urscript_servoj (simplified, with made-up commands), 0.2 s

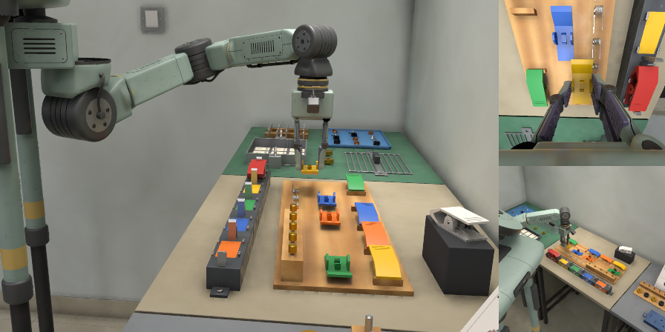R joints -44 104 79 105 74 97 46, 692 -88 78, 0 -1 -100, -94 33 0, 34. Torso joints 579. Base. Camera 287 -1147 350, 24 94 -25, 97 -25 1
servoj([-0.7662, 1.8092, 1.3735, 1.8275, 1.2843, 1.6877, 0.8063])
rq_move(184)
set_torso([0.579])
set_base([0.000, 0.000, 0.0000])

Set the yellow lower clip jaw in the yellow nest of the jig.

servoj([-0.7903, 1.8418, 1.3120, 1.9555, 1.2102, 1.6969, 0.6934])
rq_move(255)
set_base([0.000, 0.000, 0.0001])
